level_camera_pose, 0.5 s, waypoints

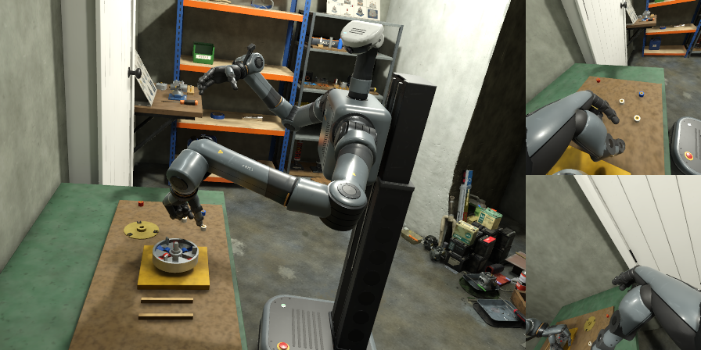R -117 297 1467, -2 39 -92, -100 5 4, 96, tips 17 -13 122, 29 106 124, 6 107 125, -18 107 121. L -112 560 992, 38 90 20, 73 -16 -67, 16, tips 17 -24 124, 25 -69 125, 6 -44 75, -13 -40 66. Camera 648, 5 38 92, 99 -13 0
R471574617498539408400505504096t500500500i500500500m500500500r500500500 L472640498538590520573484433016t500500500i500500500m500500500r500500500

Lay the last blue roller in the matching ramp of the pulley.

R471574617498538408400505504096 L474647531553582520558482421015
